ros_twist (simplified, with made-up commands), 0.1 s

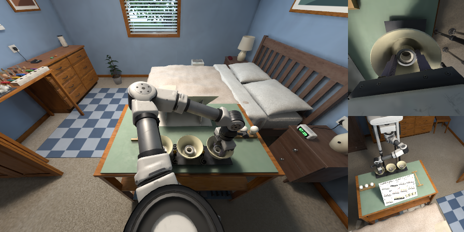R 566 -239 96, 0 0 -100, -98 -19 0, 49. Base. Head 0 45. Camera 251 0 659, 71 0 -71, 0 -100 0

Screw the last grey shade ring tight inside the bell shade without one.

twist: {linear: {x: -0.003, y: -0.002, z: -0.002}, angular: {x: -0.04, y: 0.00, z: -2.08}}
gripper: {position: 0.039}
cmd_vel: {linear: {x: 0.000, y: 0.000}, angular: {z: 0.00}}
head: {pan: 0.00, tilt: 0.00}
